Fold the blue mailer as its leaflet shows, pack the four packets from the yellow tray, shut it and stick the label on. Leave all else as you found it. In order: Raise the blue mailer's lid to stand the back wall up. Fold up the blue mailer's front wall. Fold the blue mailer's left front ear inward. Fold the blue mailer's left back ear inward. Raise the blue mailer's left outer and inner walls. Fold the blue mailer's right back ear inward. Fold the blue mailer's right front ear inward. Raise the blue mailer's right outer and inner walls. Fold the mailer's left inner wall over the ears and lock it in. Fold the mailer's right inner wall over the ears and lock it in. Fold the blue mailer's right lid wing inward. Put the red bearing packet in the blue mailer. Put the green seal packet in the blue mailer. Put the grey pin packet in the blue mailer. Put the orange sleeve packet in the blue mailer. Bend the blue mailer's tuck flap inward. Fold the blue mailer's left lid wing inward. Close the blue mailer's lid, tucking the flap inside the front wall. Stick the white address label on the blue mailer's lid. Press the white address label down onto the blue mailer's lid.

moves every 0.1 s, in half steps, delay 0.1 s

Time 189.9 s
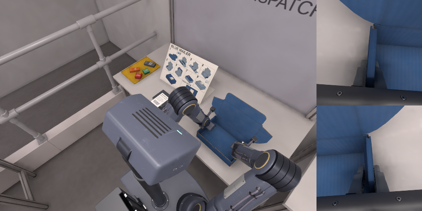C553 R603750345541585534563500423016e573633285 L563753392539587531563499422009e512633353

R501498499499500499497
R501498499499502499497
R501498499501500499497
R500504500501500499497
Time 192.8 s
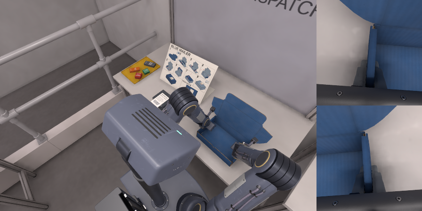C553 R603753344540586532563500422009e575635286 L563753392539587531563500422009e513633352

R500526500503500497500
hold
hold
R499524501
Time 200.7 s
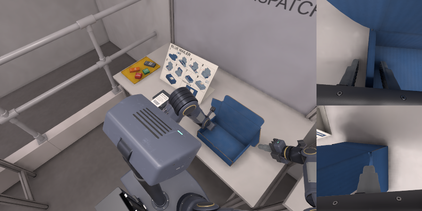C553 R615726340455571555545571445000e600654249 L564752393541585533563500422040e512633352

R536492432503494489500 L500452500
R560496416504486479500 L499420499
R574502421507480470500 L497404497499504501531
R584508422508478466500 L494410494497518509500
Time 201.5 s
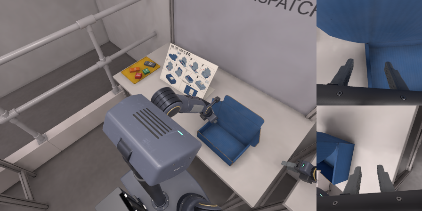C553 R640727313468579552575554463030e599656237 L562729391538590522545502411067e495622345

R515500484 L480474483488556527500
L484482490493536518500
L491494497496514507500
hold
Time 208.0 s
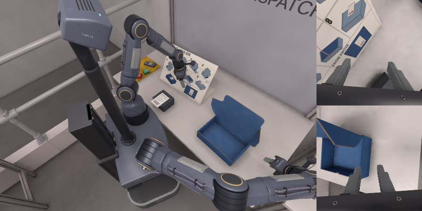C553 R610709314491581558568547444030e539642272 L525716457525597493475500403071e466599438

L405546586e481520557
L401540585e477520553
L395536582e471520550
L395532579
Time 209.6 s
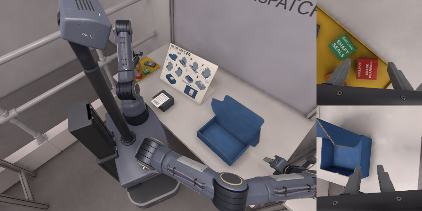C553 R610709314492581557568547443030e539642272 L440738519525596493475500403071e440622477

hold
hold
hold
hold
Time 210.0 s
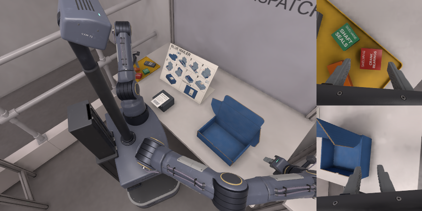C553 R610709314492581557568547443030e539642272 L434739522525597493475500403071e439624478

R499498499
hold
R499498499
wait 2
L496524493500500500497
L493548490500498500497
L493558490
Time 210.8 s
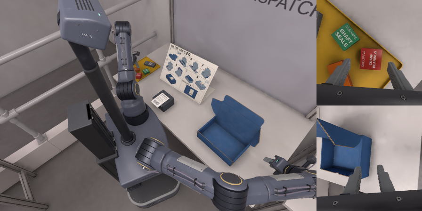C553 R610709314492581557568547443030e539642272 L434739522525597493475500403071e438624479

R499498499 L496550496
L497542497
L499536499
L499524499
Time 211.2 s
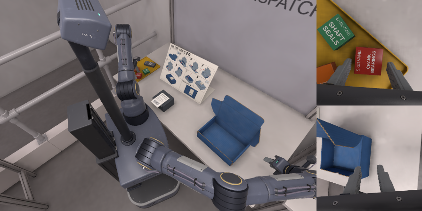C553 R610709314492581557568547443030e539642272 L433751521525597493476500403068e437631483

hold
hold
L499498499501500499460
L499498499500500500460
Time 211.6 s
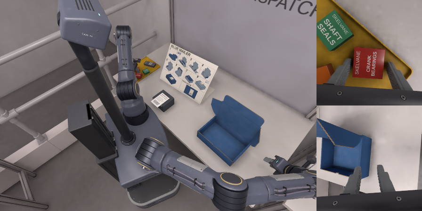C553 R610709314492581557568547443030e539642272 L433754521525597493476500403068e437633485

L499498499500500500460
hold
L499498499500500500460
L499498499500500500490
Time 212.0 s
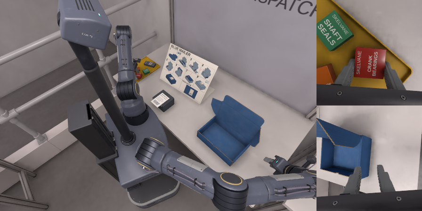C553 R610709314492581557568547443030e539642272 L433754521525597494476500403052e437633484

L499500499500500500490
L499500499500500500490
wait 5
L501448499
L508402494
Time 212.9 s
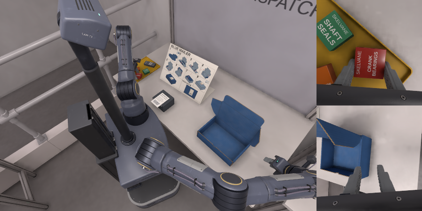C553 R610709314492581557568547443030e539642272 L433754521525597493476500403051e437633484

L535396481501496499500e525420443
L567432465500492500500
L595462453500488500500
L611478446500486500500
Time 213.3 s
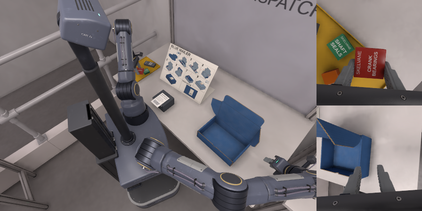C553 R610709314492581557568547443030e539642272 L440737517525597495479500402051e441619475

L617486440499486499500
L617488440499486499500
L619488440499486499500
L615488439500486500500
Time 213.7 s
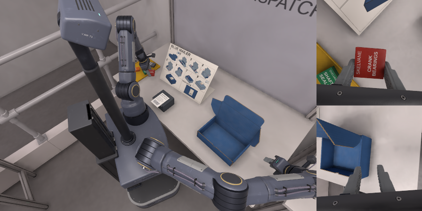C553 R610709314492581557568547443030e539642272 L467734504526597497491500400051e448611466

L608486435501486499500
L606486425500484497500
L595486417499484499500
L586484408499486499500e546478447
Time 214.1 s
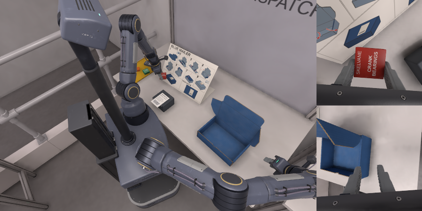C553 R610709314492581557568547443030e539642272 L490731490526596500501500400051e455606458

L579484396500486500500e547476437
L572484391500486500500
L572484386500486500500
L569484389499486499500
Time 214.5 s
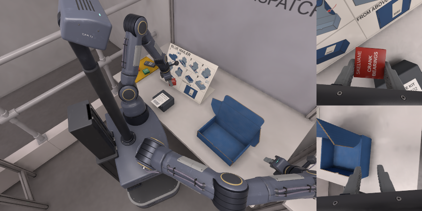C553 R610709314492581557568547443030e539642272 L506729469526597503512500401051e464602446

L573486387499486499500
L573490393499486499500
L576494390500486500500
L578498391500486500500e557516366
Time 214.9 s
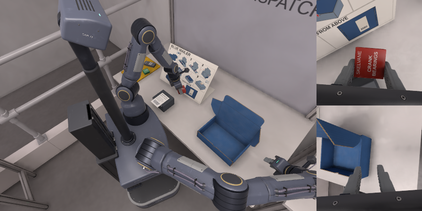C553 R610709314492581557568547443030e539642272 L521727446525597506522500402051e475600427

L579500393499486499500
L580502394499486499500
L579502396499486499500
L576502396499486499500
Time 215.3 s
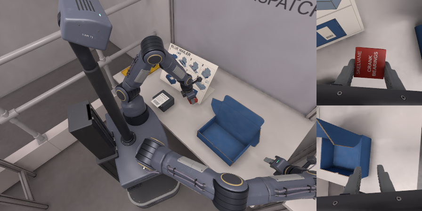C553 R610709314492581557568547443030e539642272 L538727423524597509532500405051e485605399

L578502397499486499500
L580502394499486499500e510570381
L579502396500484497500e508574394
L576502396500486497500e509576414
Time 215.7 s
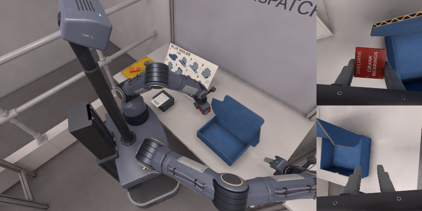C553 R610709314492581557568547443030e539642272 L552728404523597510541500409051e488616374

L576502398500486500500e513574435
L578502400500486500500e520578447
L579500398499486499500e525578460
L579502396499486499500
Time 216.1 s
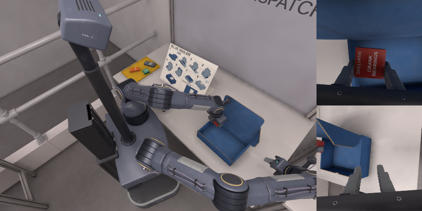C553 R610709314492581557568547443030e539642272 L571729380522597514551501414051e490632358

L578502400499486499500
L575504403499486499500
L564516417499488499500
L549530438499492499500
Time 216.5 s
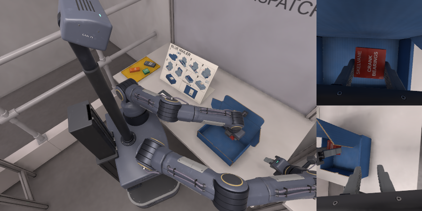C553 R610709314492581557568547443030e539642272 L587730359520597516560501420051e498649355

L528524466
L510510487497498497500
L500496500
hold
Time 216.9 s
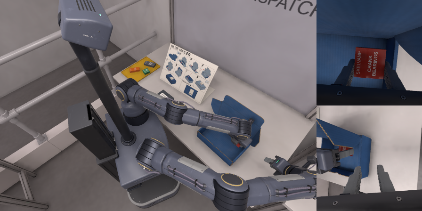C553 R610709314492581557568547443030e539642272 L592735352520597516562500422051e505661359

L499500501
L497528503
L496562501
L496578501
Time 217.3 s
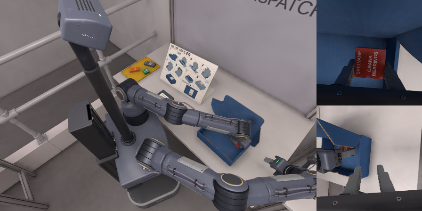C553 R610709314492581558568547443030e539642272 L592737352520597516562500422051e505661358

L496574501
L497556503501500499500
L497540503501500499513e506538503
L499520501e504524504
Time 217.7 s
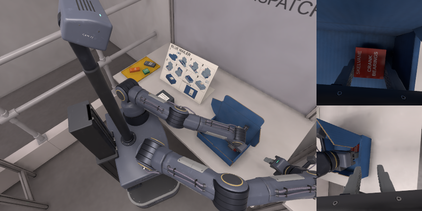C553 R610709314492581557568547443030e539642272 L592753352521596516562500422051e507670359

Le504512504
hold
L496500501
hold
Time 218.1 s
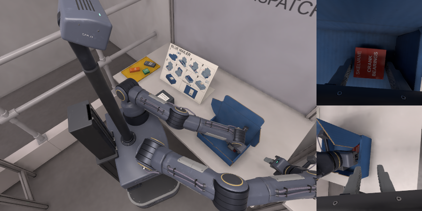C553 R610709314492581558568547443030e539642272 L592755352521596516562500422064e507673359

hold
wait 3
L497496503
L496496504
hold
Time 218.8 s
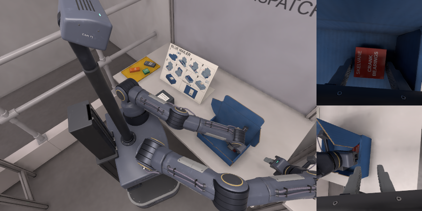C553 R610709314492581558568547443030e539642272 L592755352521596517562500422064e507673359

hold
hold
L499452501
L497408503
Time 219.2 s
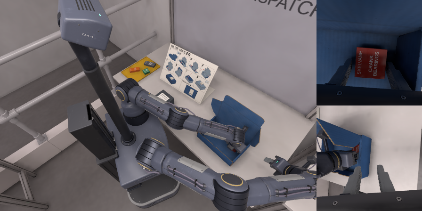C553 R610709314492581558568547443030e539642272 L591754353520596517562500422064e506672359

L496380501e489434495
L489396509500498500505e487444496
L474420533500492500500e476440488
L451452564501486501500e462434482
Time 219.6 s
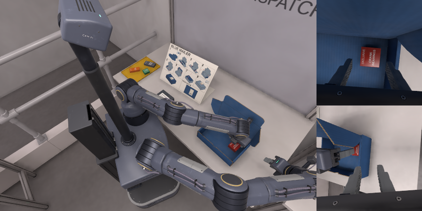C553 R610709314492581558568547443030e539642272 L591732354521596516563500422065e503660357

L433482589501482501500e456438479
L424496602500480500500e459444485
L418502610500478500500e463446492
L418504607500476500500e472454500
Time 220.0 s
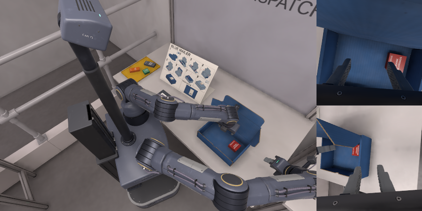C553 R610709314492581558568547443030e539642272 L577729372518597519573500431069e494646354

L418502610501476501500e479458507
L420502609501476501500e486464512
L421502607500478500500e492464517
L418504610500476500500
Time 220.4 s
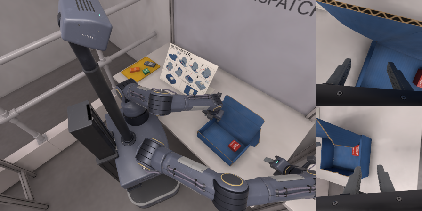C553 R610709314492581558568547443030e539642272 L561730394515597521583500444069e489636355

L421504607501478501500
L421502607501478501500
L420502609501476501500
L418502607500476500500e518474548
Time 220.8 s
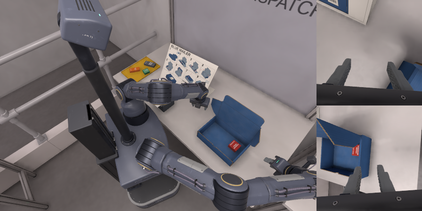C553 R610709314492581558568547443030e539642272 L545730416511597523591500458069e490628362

L420504606500478500500
L418504607500476500500
L418504607501476501500
L417504606503476500500
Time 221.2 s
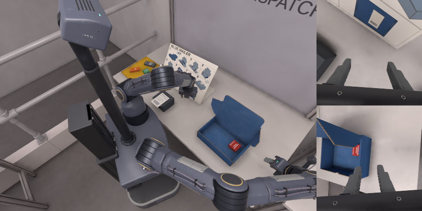C553 R610709314492581558568547443030e539642272 L529731438507597525597500474069e494621374

L415506604501478499500
L411508603500478500500e520480603
L412508602500478500500
L412508602501476501500
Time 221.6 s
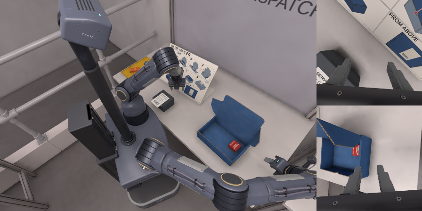C553 R610709314492581558568547443030e539642272 L512733460503597526599500490069e497615395

L414508600501476501500
L412508602501478501500
L414506603500478500500
L414506603500478500500
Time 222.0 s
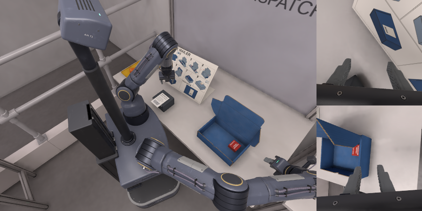C553 R610709314492581558568547443030e539642272 L494735480498597526600500506069e497613419

L415506604500478500500e484520596
L417508603500478500500e487526588
L415508602500476500500e486532586
L414506603501476499500e484536585
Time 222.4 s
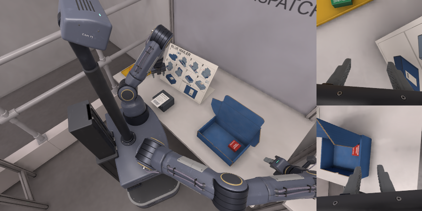C553 R610709314492581558568547443030e539642272 L477736502494597525598500522069e493616440

L415506602503478500500e484540579
L414506603501478501500e484548579
L415506602500478500500e480554578
L419506595500478500500
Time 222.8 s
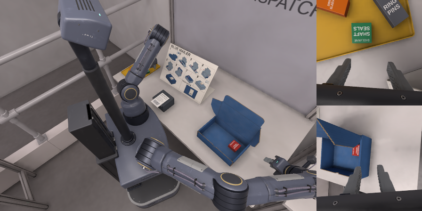C553 R610709314492581557568547443030e539642272 L460738523490597524593500538069e490624457

L449504559
L479500524
hold
hold
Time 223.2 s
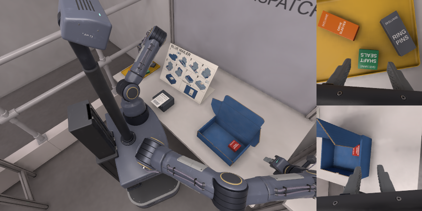C553 R610709314492581557568547443030e539642272 L451739534488597523589501545069e486632467

hold
L499500499
L500500497
L500502497
L500500497
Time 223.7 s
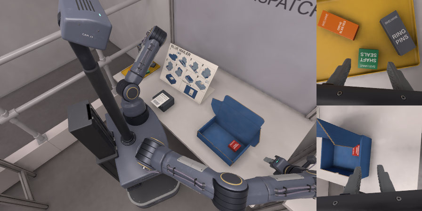C553 R610709314492581557568547443030e539642272 L452739534488597523589500545069e486632467

L499500499500498500500
hold
hold
L496524501
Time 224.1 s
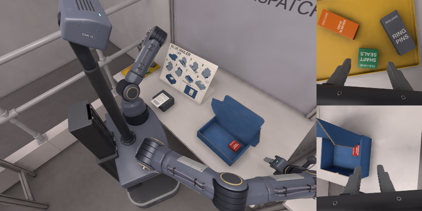C553 R610709314492581557568547443030e539642272 L452739533488597523589500546069e487632467

L493550502
L493558502
L494548500501498499500
L497542500
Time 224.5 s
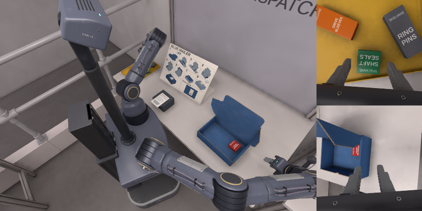C553 R610709314492581557568547443030e539642272 L451747534488597523589501545069e486636471

L497536500
L497524500
L499508499
hold
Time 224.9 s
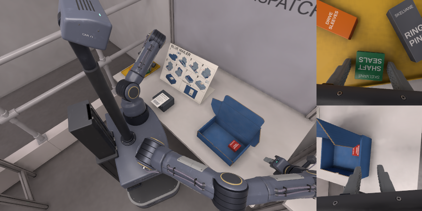C553 R610709314492581557568547443030e539642272 L451754534488596523589500546069e485641474

L499498499500500500460
L499500499500500500460
L499500499500500500460
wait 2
L497498500500500500460
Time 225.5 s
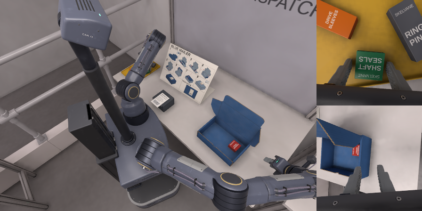C553 R610709314492581557568547443030e539642272 L451754534488596523589500546058e485641474

L497498500500500500490
L499498501500500500490
L500500500500500500490
L499500499500500500490
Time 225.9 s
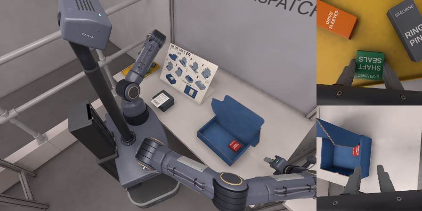C553 R610709314492581557568547443030e539642272 L451754534488596523589500546048e485641474

hold
hold
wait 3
L501448499e511474477
L506402491500502500500e515442453
